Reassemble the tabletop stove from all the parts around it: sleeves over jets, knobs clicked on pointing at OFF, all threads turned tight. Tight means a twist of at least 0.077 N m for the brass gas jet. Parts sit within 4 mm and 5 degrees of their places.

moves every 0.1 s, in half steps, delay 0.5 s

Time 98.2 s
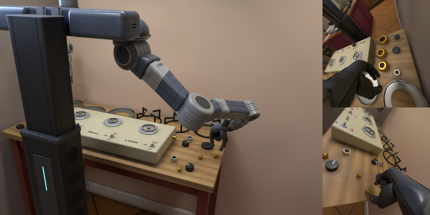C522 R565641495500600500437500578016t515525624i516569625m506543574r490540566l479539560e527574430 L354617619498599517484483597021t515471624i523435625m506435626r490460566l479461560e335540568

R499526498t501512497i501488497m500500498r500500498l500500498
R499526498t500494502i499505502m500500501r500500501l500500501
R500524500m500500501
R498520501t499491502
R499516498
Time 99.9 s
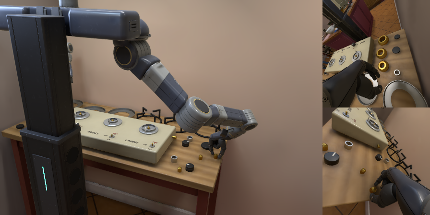C522 R565651495500600500437501577014t515527624i515566625m506544574r490540566l479539559e527578434 L354617619498599517484483597021t515471624i523435625m506435626r490460566l479461560e335540568

Ri500495500
Rt500505500i500495500
Rt500505500i500498500
Rt500503499i500496499
Rt501508497i502491497m500500498r500500498l500500499
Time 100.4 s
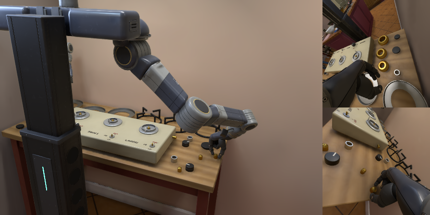C522 R565651495500600500437501577010t515529625i515564626m506544574r490540566l479539559e526578434 L354617619498599517484483597021t515471624i523435625m506435626r490460566l479461560e335540568

Rt501513495i502486495m500500497r500500497l500500497
R497486499500498500500t501514495i502486495m500500497e505490496
R497464499502492499500t501514495i502486495m500500497r500500497e510480492
R490438502502486499500m500500497r500500497l501501498e510474488
R475418507500480500500m500500497l501501498e511470483
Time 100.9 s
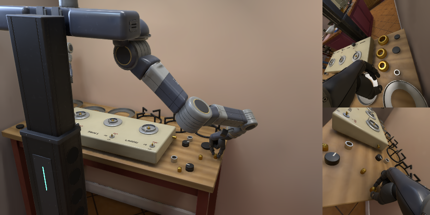C522 R565651495500600500437501577005t515533625i515562626m506544574r490540566l479539559e526578434 L354617619498599517484483597021t515471624i523435625m506435626r490460566l479461560e335540568

R454416515500478500500m500500497r500500497l501501498e506472481
R430432524500478500500m500500497l500500498e499482481
R414452528498478501500m500500497r500501497l500500498e495494487
R405472532499478503500e493504494
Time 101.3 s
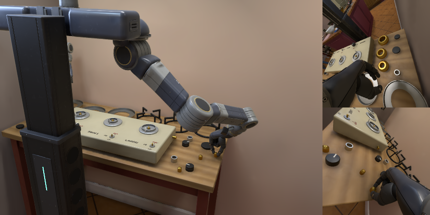C522 R565648495501600500435500576003t515534624i516560625m507544571r490540563l479539557e527576433 L354617619498599517484483597021t515471624i523435625m506435626r490460566l479461560e335540568

R402484535501478502500m500500497r500501498l500501498e494508502
R402490535501476502500e498510507 L499498498
R402490535501476502500e503512514
R402490535501478502500m500501499r500501499l500501499e507512519
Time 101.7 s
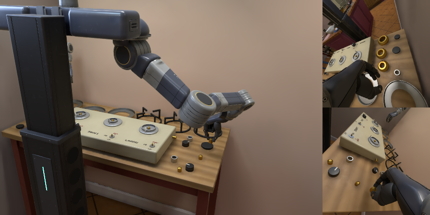C522 R556631499501600500424501564003t515534624i516560625m507544567r490540560l479540554e528570428 L354617619498599517484483597021t515471624i523435625m506435626r490460566l479461560e335540568

R400490536500478500500e512510525
R402490535502478499500e515510533
R402490535503478501500t502513496r499502499e518510542
R401490533501478502500
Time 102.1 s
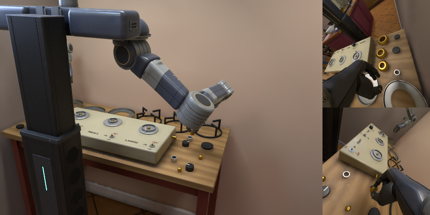C522 R538627505501600500415501552003t515534624i516560625m507544564r490541557l478541552e527571428 L354617619498599517484483597021t515471624i523435625m506435626r490460566l479461560e335540568

R401490533500478500500
R402490535500476500500
R402490535501476502500
R402490535501478502500
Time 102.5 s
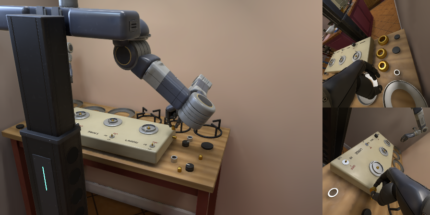C522 R514625514501600500406501535004t515534624i516560625m507545563r490542556l478542551e529574433 L354617619498599517484483597021t515471624i523435625m506435626r490460566l479461560e335540568

R402490535500478500500e510514599
R401490533502478499500e505508607
R401490533503478501500e493508612
R402490535501478502500e481506614
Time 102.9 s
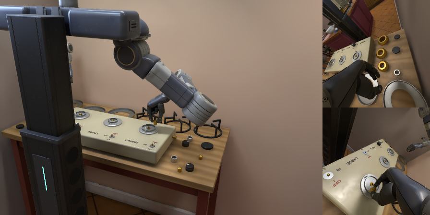C522 R492623522501600500402501518004t515534624i516560625m507545563r490543556l478542551e533577446 L354617619498599517484483597021t515471624i523435625m506435626r490460566l479461560e335540568

R404490534501478502500e470502618
R403490533501478502500e461498616
R401490533503476501500e452492615
R401490533503476501500e441486610
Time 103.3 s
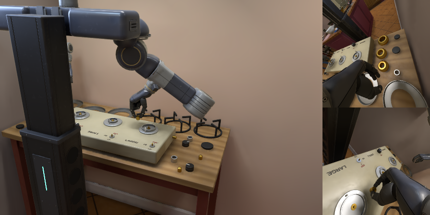C522 R471621530501600500400501501004t515534624i516560625m507545563r490543556l478542551e535580468 L354617619498599517484483597021t515471624i523435625m506435626r490460566l479461560e335540568

R401490533500478500500e432484603
R403488533500478500500e425480595
R403488533503478501500e418476587
R401490533503478501500e411474577
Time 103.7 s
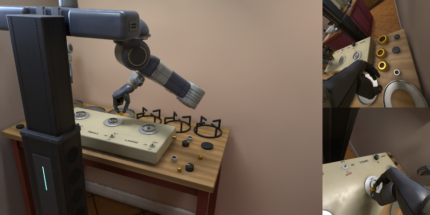C522 R450619538500600500401500484004t515534624i516560625m507545563r490543556l478542551e529580494 L354618619498599517484483597021t515471624i523435625m506435626r490460566l479461560e335540568

R401492533501476502500e402474569
R403496533501476502500e396472559
R411506530501478502500e397476544
R422522525503478501500e400482530
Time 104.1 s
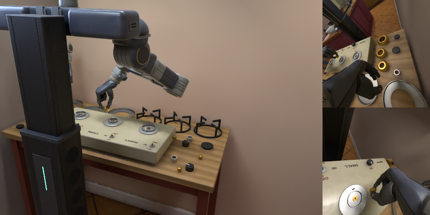C522 R428617546501600500405501467004t515534624i516560625m507545563r490543556l478542551e515576517 L354617619498599517484483597021t515471624i523435625m506435626r490460566l479461560e334540568

R444534517503480501500
R471536509501482502500
R493526503501488502500
R502512499
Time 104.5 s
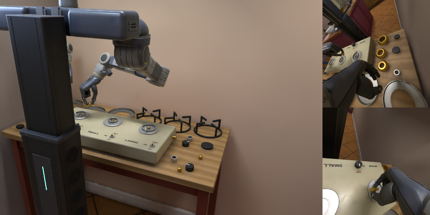C522 R406616554501600500413500451004t515534624i516560625m507545563r490543556l478542551e494570532 L354618619498599517484483597021t515471624i523435625m506435626r490460566l479461560e334540568

hold
hold
hold
hold
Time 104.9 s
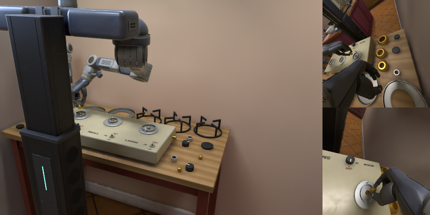C522 R393622559500600500421500439004t515534624i516560625m507545563r490543556l478542551e476568536 L354617619498599517484483597021t515471624i523435625m506435626r490460566l479461560e334540568

hold
R502498495
hold
R503500497
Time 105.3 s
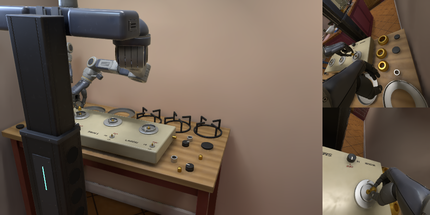C522 R393624559500600500422500437004t515534624i516560625m507545563r490543556l478542551e475569536 L354617619498599517484483597021t515471624i523435625m506435626r490460566l479461560e334539568

hold
hold
hold
R501502497
R504506499
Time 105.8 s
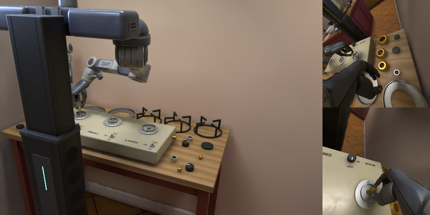C522 R393624559500600500422500437004t515534624i516560625m507545563r490543556l478542551e475569536 L354617619498599517484483597021t515471624i523435625m506435626r490460566l479461560e334540568

R504510499
R502510499
R501510497
R501510497
R501510497
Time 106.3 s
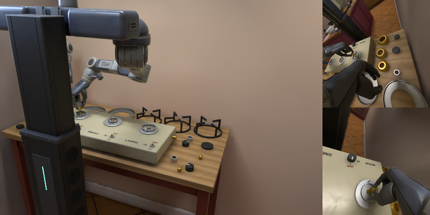C522 R394625559500600500422500437004t515534624i516560625m507545563r490543556l478542551e475569536 L354617619498599517484483597021t515471624i523435625m506435626r490460566l479461560e334540568

R501510497
R504508499
R504504499
hold
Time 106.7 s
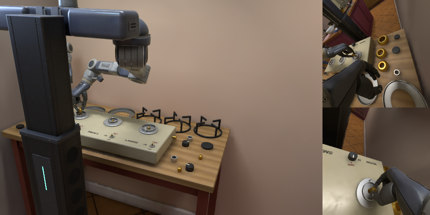C522 R394627559500600500422500437004t515534624i516560625m507545563r490543556l478542551e475570535 L354617619498599517484483597021t515471624i523435625m506435626r490460566l479461560e334540568

hold
R504502499502540499500t501515495i503483493
R504504499501580497500t501517495i503481493e574526480
R506504498500594500500t501518494
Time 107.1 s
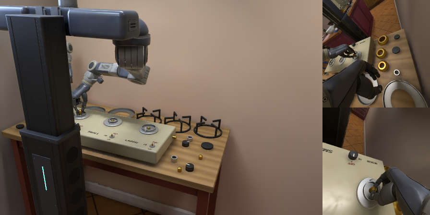C522 R394629559500600500422500437004t515534624i516560625m507545563r490543556l478542551e474571535 L354617619498599517484483597021t515471624i523435625m506435626r490460566l479461560e334540568

R504502499500592500500
R501502497500588500500
R501502497500584500500
R501502497500584500500i503480492
R501502497500586500500
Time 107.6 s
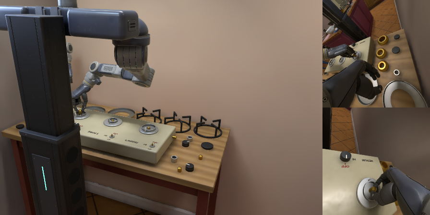C522 R394629559501600501408501461004t516534624i516560625m507545563r490543556l478542551e482574533 L354618619498599517484483597021t515471624i523435625m506435626r490460566l479461560e335540568

R501502497500592500500
R501502497502600499500e449538479
R501502497502608499500
R502502499502610499500e412518493
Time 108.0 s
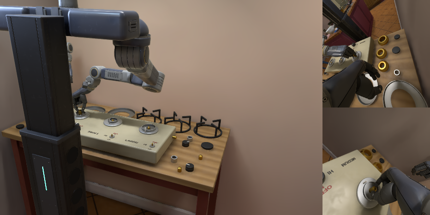C522 R394629559501600500403501525003t515534624i515560625m507545563r490543556l478542551e492578528 L354617619498599517484483597021t515471624i523435625m506435626r490460566l479461560e335540568

R502502499502610499500
R500502500502610499500
R502502499502608499500e395486499
R501500497502604499500
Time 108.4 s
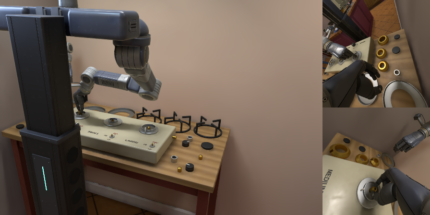C522 R394629559501600499440501580003t515534624i515560625m507545563r490543556l478542551e487586523 L354617619498599517484483597021t515471624i523435625m506435626r490460566l479461560e335540568

R501500497500598500500
R502500499500592500500
R501500497499572498500t505519494i503482493
R501500497502536499500
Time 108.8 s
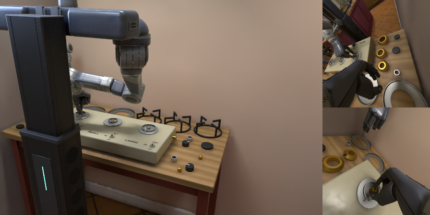C522 R394629559500600499517501599004t514533624i516559625m507545563r490543556l478542551e467589521 L354617619498599517484483597021t515471624i523435625m506435626r490460566l479461560e335540568

R501500497502510499500
R501500497500502500500
hold
hold
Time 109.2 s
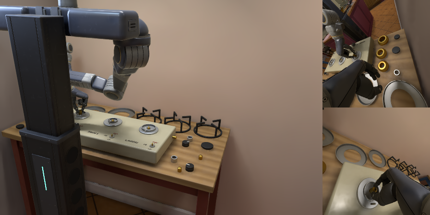C522 R394629559499600499578501562004t512533624i516559625m507545563r490543556l478542551e447584520 L354617619498599517484483597021t515471624i523435625m506435626r490460566l479461560e335540568

R501500497500498500500t503511497i502490497
R501498497500496500500t500501500i500499500
R501496497500492500500t500499500i500501500
R501498497503482501500t500497500i500502500e517502506
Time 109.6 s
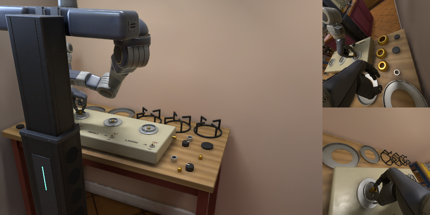C522 R394629559500600499587500549004t514533624i516559625m507545563r490543556l478542551e443582519 L354617619498599517484483597021t515471624i523435625m506435626r490460566l479461560e335540568

R501498497503450501500t500497499i500503499
R501498497500416500500t500495500i499505500m500500502r500499502l500499501
R503500497500402500500m500498504r500498504l501498503e590526511
R503500497500400500500t501498500m500499508r501496505l501498506
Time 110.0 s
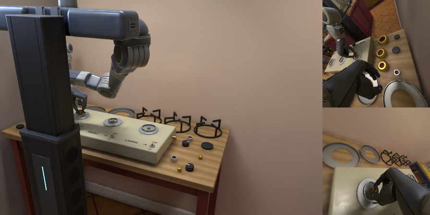C522 R394629559500600499587501550005t514533624i516560625m507545563r490543556l478542551e443582519 L354617619498599517484483597021t515471624i523435625m506435626r490460566l479461560e335540568

R501500497500398500500i500501500m500499504r500498506l500499503
R501498497500398500500t501500500r500500504e595508502
R501498497500400500500m499500502r500501503l500500502
R501498497500400500500m499501503r500500502e586486506
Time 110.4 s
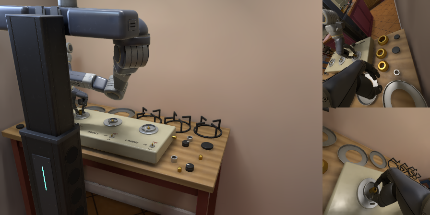C522 R394629559500600499563501578010t514529624i516563625m507545563r490543556l478542551e453585521 L354617619498599517484483597021t515471624i523435625m506435626r490460566l479461560e335539568

R501500497500398500500r500500502
R502498499500400500500m500500502r500500502l500500502
R502498499498406501500m500500502
R502498499498412501500l501500501e525450531
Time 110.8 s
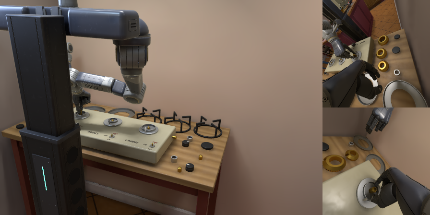C522 R394629559501600499502501600013t514527624i515566625m507544569r490540562l478540556e474589522 L354617619498599517484483597021t515471624i523435625m506435626r490460566l479461560e335540568

R501498502499416503500m500500502
R501498502499416503500l501499501
R500496500498414501500
R499496498500410500500
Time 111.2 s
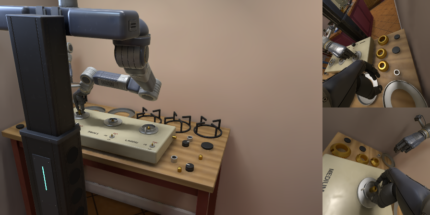C522 R394629558502600500426501567014t515527624i515567625m506544572r490540565l478540558e489584524 L354617619498599517484483597021t515471624i523435625m506435626r490460566l479461560e335540568

R499498498501404502500
R501498497501400502500
R500496496501408502500
R499496496501444502500
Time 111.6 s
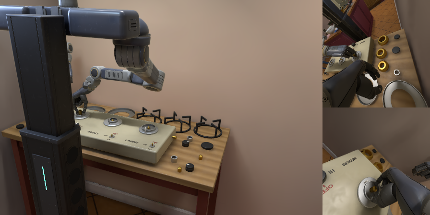C522 R394629559501600500400501509014t515527624i515567625m506544574r490541566l479540559e492576529 L354617619498599517484483597021t515471624i523435625m506435626r490460566l479461560e335539568

hold
R503498497500498500500
Re497494503
hold
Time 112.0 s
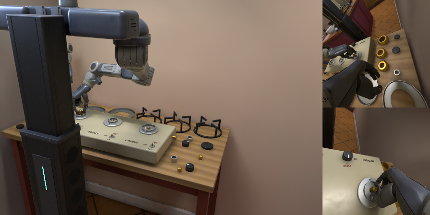C522 R394629559501600501413501451014t515527624i515567625m506544574r490540566l479539560e477571535 L354617619498599517484483597021t515471624i523435625m506435626r490460566l479461560e334539568

hold
R499502498499504498500t500505500i500495500
R500502500499508498500
R501500497500510500500t500505500i500495500
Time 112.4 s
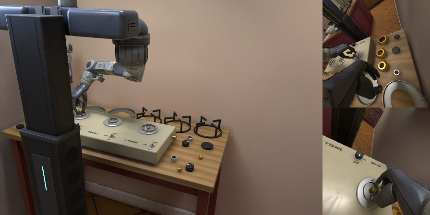C522 R394629559499600500435500424014t515527624i515567625m506544574r490540566l479539560e469568536 L354617619498599517484483597021t515471624i523435625m506435626r490460566l479461560e334539568

R503498497500510500500t500504500i500495500
R503500497500516500500t500504500i500495500
R501500497500528500500t500504500i500499500
R504500499502556499500t501504499i501494498e558518491
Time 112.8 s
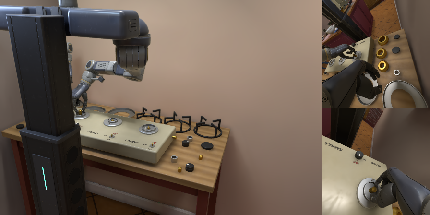C522 R394629559500600500434500425013t515527624i515566625m506544574r490540566l479539560e469568536 L354617619498599517484483597021t515471624i523435625m506435626r490460566l479461560e334539568

R504502499502582499500t502511496i502487495m500500497r500500498l500500498
R503500497500592500500t503517493i504480492r500500497
R503500497500592500500t502518493i503480492m500500497l501500497
R502500495500590500500t502517494m500500497r500500497l501501497e538538466
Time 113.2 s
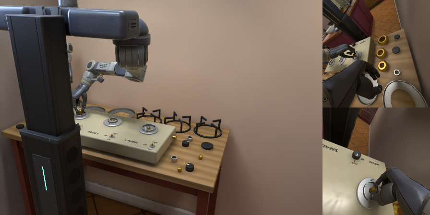C522 R394629559500600500427500431005t515532625i515561626m506544574r490540566l479539560e472569536 L354617619498599517484483597021t515471624i523435625m506435626r490460566l479461560e334539568

R500498496500588500500m500500497r500500497e516558453
R500498496500588500500m500500497l500500498
R500498496502588499500t504517494m500500497r500500497l500500498
R500498496502594499500
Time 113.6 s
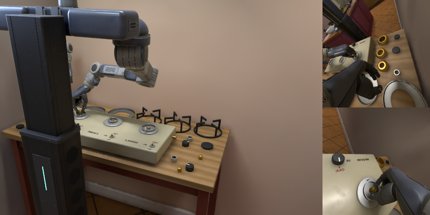C522 R394629559501600500402501478003t515534624i516560625m506544572r490540564l479539558e486574532 L354617619498599517484483597021t515471624i523435625m506435626r490460566l479461560e334540568

R499498498502602499500m500500497r500501497l500501498
R499498498502608499500
R499498498502610499500i503482493m500500497r500501498l500501498e412510499
R499498498501610497500
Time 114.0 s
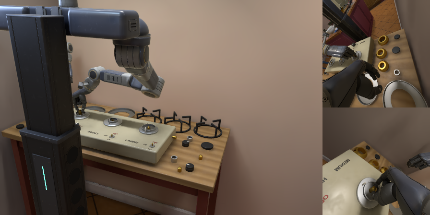C522 R394629559501600499410501543003t513534624i515560625m506544569r490540561l479540555e491584524 L354617619498599517484483597021t515471624i523435625m506435626r490460566l479461560e334539568

R499498498501608497500
R499498498501604497500t506519494m500501498r499501499l500501499e397476505
R499498498501600497500
R499496498500596500500e408460505
